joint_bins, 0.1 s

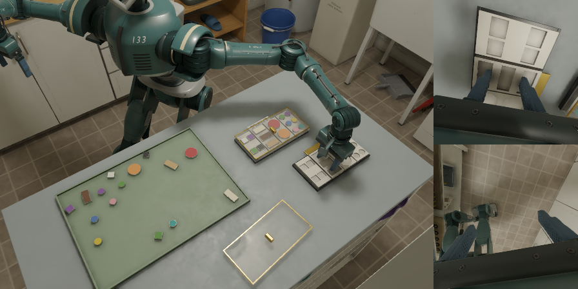R joints 50 82 -23 125 -77 115 -137, 310 -367 170, 0 0 -100, 0 -100 0, 110. L joints 96 126 -95 79 87 -89 -75, 75 725 31, 0 0 -100, -47 -88 0, 50. Torso joints 338. Base. Camera 812 702 958, -54 -28 -79, -47 88 0

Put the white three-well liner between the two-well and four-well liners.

128 128 128 128 128 128 128 255 128 128 128 128 128 128 128 97 128 128 128 128
